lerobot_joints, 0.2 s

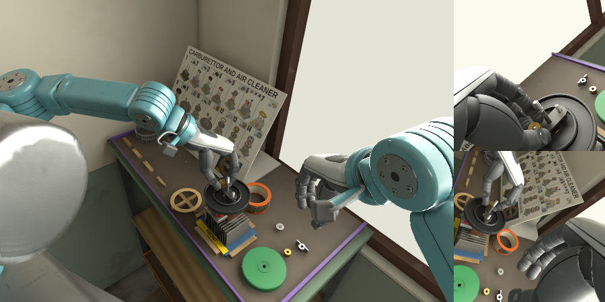R joints 142 80 -84 121 112 -88 15, 400 -304 265, 0 0 -100, 84 54 0, 23, tips 15 28 124, 23 65 125, 7 65 126. L joints 117 14 -87 98 84 -57 52, 486 -112 165, -13 -21 -97, -73 68 -5, 8, tips 21 -36 124, 24 -59 124, 5 -59 124. Torso joints 196. Base. Camera 82 -282 620, 71 28 -64, 40 -92 4
{"right_j1.pos": 142.5, "right_j2.pos": 80.4, "right_j3.pos": -83.7, "right_j4.pos": 121.1, "right_j5.pos": 112.1, "right_j6.pos": -87.7, "right_j7.pos": 15.2, "right_grip.pos": 23, "right_thumb_x.pos": 15.2, "right_thumb_y.pos": 27.9, "right_thumb_z.pos": 124.1, "right_index_x.pos": 23.4, "right_index_y.pos": 65.4, "right_index_z.pos": 125.4, "right_middle_x.pos": 6.7, "right_middle_y.pos": 65.5, "right_middle_z.pos": 125.6, "left_j1.pos": 117.0, "left_j2.pos": 13.9, "left_j3.pos": -86.5, "left_j4.pos": 98.2, "left_j5.pos": 83.9, "left_j6.pos": -57.1, "left_j7.pos": 52.0, "left_grip.pos": 8, "left_thumb_x.pos": 20.5, "left_thumb_y.pos": -36.1, "left_thumb_z.pos": 123.6, "left_index_x.pos": 23.9, "left_index_y.pos": -59.0, "left_index_z.pos": 123.8, "left_middle_x.pos": 5.1, "left_middle_y.pos": -59.4, "left_middle_z.pos": 123.8, "t1.pos": 195.8, "forward.pos": 0.0, "left.pos": 0.0, "turn_left.pos": 0.0}

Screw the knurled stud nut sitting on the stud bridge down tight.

{"right_j1.pos": 142.4, "right_j2.pos": 80.4, "right_j3.pos": -83.7, "right_j4.pos": 121.1, "right_j5.pos": 112.1, "right_j6.pos": -87.7, "right_j7.pos": 15.2, "right_grip.pos": 24, "right_thumb_x.pos": 15.3, "right_thumb_y.pos": 27.7, "right_thumb_z.pos": 124.1, "right_index_x.pos": 23.4, "right_index_y.pos": 65.4, "right_index_z.pos": 125.4, "right_middle_x.pos": 6.6, "right_middle_y.pos": 65.4, "right_middle_z.pos": 125.6, "left_j1.pos": 122.2, "left_j2.pos": 10.7, "left_j3.pos": -90.0, "left_j4.pos": 103.8, "left_j5.pos": 72.1, "left_j6.pos": -66.4, "left_j7.pos": 84.2, "left_grip.pos": 10, "left_thumb_x.pos": 20.5, "left_thumb_y.pos": -36.3, "left_thumb_z.pos": 123.5, "left_index_x.pos": 23.8, "left_index_y.pos": -60.3, "left_index_z.pos": 123.5, "left_middle_x.pos": 5.4, "left_middle_y.pos": -60.8, "left_middle_z.pos": 123.6, "t1.pos": 195.9, "forward.pos": -0.2, "left.pos": 0.0, "turn_left.pos": 0.0}
